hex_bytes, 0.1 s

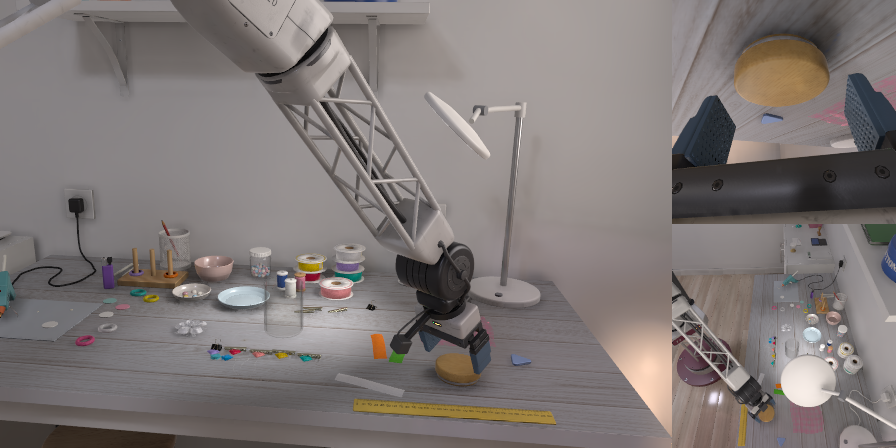R 217 454 898, 30 91 28, -67 0 74, 93. Camera 507, 0 25 97, 100 -2 0

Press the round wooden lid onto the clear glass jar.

7E07FC864800800800018
